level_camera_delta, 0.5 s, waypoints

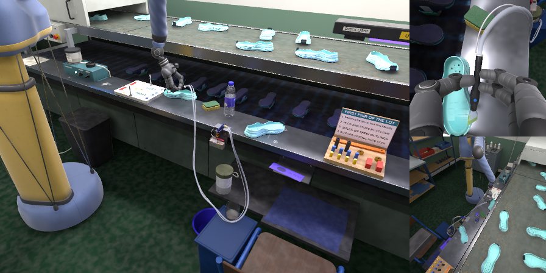R -155 720 1641, 48 87 -11, -44 13 -89, 6, tips 0 -16 158, 15 12 159, -15 12 160. Base. Camera 1562, 0 55 83, 100 -1 0

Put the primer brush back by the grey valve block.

R499501483509501499494t500517489i500484490m500488494 B500500500
